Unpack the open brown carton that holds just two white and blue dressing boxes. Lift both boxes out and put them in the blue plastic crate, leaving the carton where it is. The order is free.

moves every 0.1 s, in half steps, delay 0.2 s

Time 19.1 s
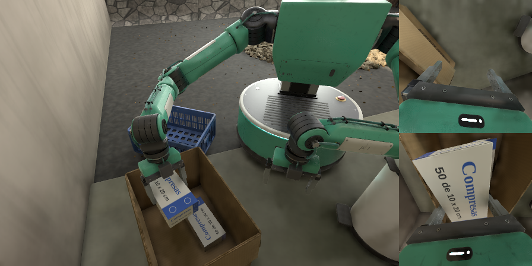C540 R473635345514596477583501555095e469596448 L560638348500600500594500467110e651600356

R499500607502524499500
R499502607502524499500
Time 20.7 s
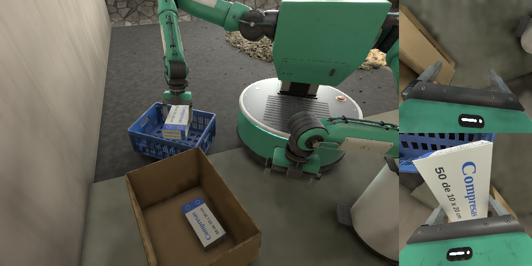C540 R472640436495596472599501485095e465531524 L561638348500600500594500467110e651600356

R497556586500518500500
R499554582500518500500
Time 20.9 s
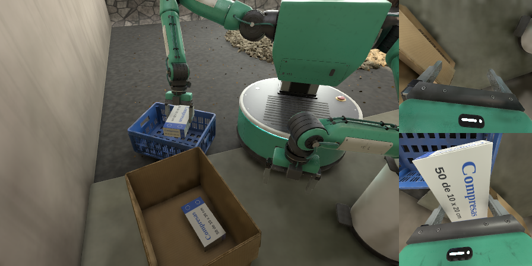C540 R471648449493596472597500476095e467526526 L560638348500600500594500467110e651600356

R499546568501516502500
R499536553501512502500
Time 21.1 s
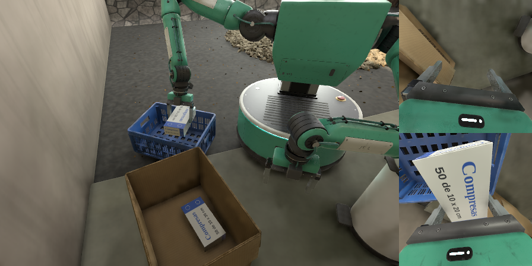C540 R471653456492596473596500471095e467526527 L561638348500600500594500467110e651600356

R501524538502508499500
R503512522502504499500
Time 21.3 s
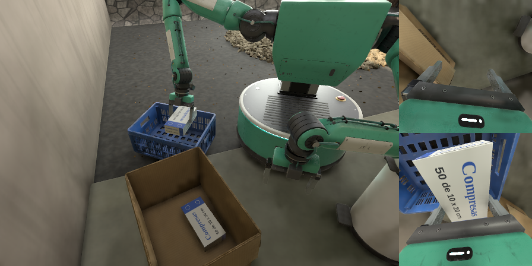C540 R471658463490596473594500466095e468528529 L561638348500600500594500467110e651600356

R501504509
R499500503
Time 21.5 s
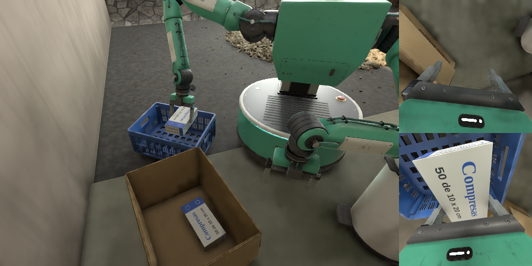C540 R471661466490596474593500463095e468529530 L561638348500600500594500467110e651600356

hold
hold
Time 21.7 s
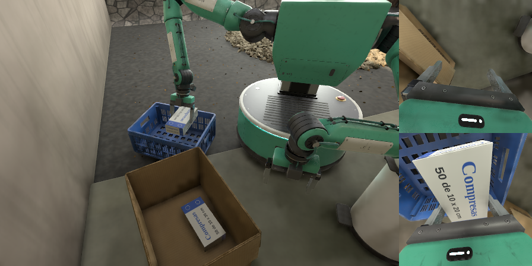C540 R471661467490596474593500463095e468530531 L561638348500600500594500467110e651600356

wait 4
R500498500498502501500
hold
R502498499500500500500
